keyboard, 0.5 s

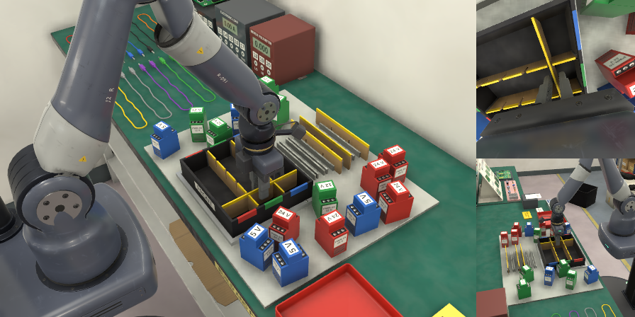R -2 702 710, -1 100 0, 52 0 -85, 17. Base. Camera 756, -5 65 76, 100 7 0

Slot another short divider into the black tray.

> d4 r43 w5 e8
